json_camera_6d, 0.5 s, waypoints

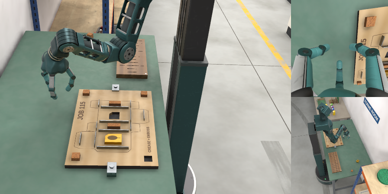R -334 -27 1314, -6 81 59, 83 37 -42, 59, tips 0 -38 152, 33 19 153, -33 19 153. Base. Camera 853, 6 -81 -59
{"arm": {"position": [-0.334, -0.027, 1.314], "rotation": [0.556, -0.461, 0.691, 0.829, 0.369, -0.421], "gripper": 0.059, "thumb": [0.000, -0.038, 0.152], "index": [0.033, 0.019, 0.153], "middle": [-0.033, 0.019, 0.153]}, "base": [0.000, 0.000, 0.000]}

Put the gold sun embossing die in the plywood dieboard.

{"arm": {"position": [-0.381, -0.137, 1.459], "rotation": [0.892, -0.226, 0.392, 0.449, 0.552, -0.703], "gripper": 0.059, "thumb": [0.000, -0.037, 0.153], "index": [0.033, 0.018, 0.153], "middle": [-0.032, 0.019, 0.153]}, "base": [0.000, 0.000, 0.000]}
